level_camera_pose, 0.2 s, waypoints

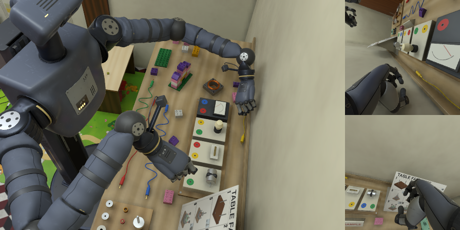R 42 779 385, 10 98 18, 86 0 -51, 17, tips 17 24 106, 17 70 107, 6 44 74, -10 40 66, -22 39 60. L 349 989 736, 51 80 -31, 53 -1 85, 5, tips 17 -31 105, 20 -58 107, 7 -44 66, -10 -41 57, -22 -41 52. Base. Camera 1104, 3 81 59, 100 -4 0
R511695346510598518586500449017t500500500i500500500m500500500r500500500l500500500 L587747434551580469553499585005t500500500i500500500m500500500r500500500l500500500 B500500500

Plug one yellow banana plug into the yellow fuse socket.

R511695346510598518586500449018i500501500m500500499 L589751443548583471553499585013t500504501i499490501m500500508r500501509l500502506
